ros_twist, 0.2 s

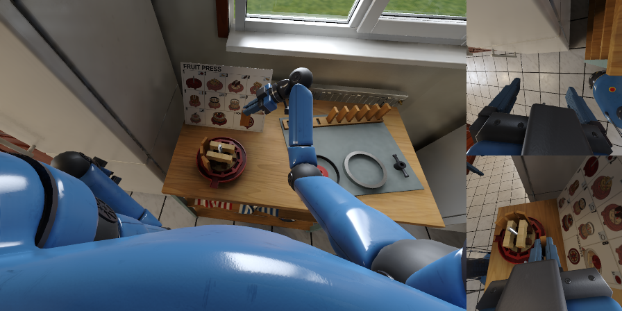R 603 15 232, -4 73 -68, 100 6 0, 11. L 287 512 168, 23 33 -92, -21 -90 -38, 94. Base. Camera 95 8 785, 47 6 -88, 12 -99 0

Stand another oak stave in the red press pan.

right_twist: {linear: {x: -0.082, y: 0.187, z: -0.027}, angular: {x: 0.03, y: 0.00, z: 0.75}}
right_gripper: {position: 0.000}
left_twist: {linear: {x: 0.000, y: 0.000, z: 0.000}, angular: {x: 0.00, y: 0.00, z: 0.00}}
left_gripper: {position: 0.094}
cmd_vel: {linear: {x: 0.000, y: 0.000}, angular: {z: 0.00}}
